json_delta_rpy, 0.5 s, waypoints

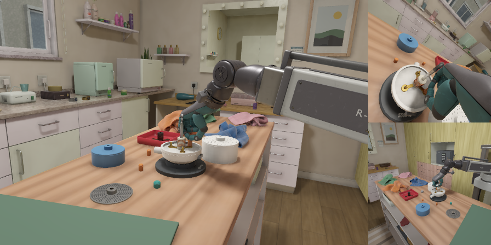R 625 -217 72, 1 -1 -100, 92 -38 1, 0, tips 17 42 101, 20 51 101, 7 33 77, -9 29 71, -16 30 61. Base. Camera 368 434 284, 39 -90 -22, -92 -40 3

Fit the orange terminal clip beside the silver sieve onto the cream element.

{"arm": {"position": {"x": 0.8, "y": -1.0, "z": 4.3}, "rotation": {"roll": 0.3, "pitch": 0.3, "yaw": 0.0}, "thumb": {"thumb_x": 0.0, "thumb_y": -8.7, "thumb_z": 3.2}, "index": {"index_x": -1.1, "index_y": 10.2, "index_z": 2.9}, "middle": {"middle_x": 0.1, "middle_y": 1.1, "middle_z": 3.7}, "ring": {"ring_x": 0.1, "ring_y": 1.2, "ring_z": 2.4}, "little": {"little_x": -0.6, "little_y": 1.4, "little_z": 5.0}}, "base": {"forward": -0.1, "left": 0.1, "turn_left": 0.0}}
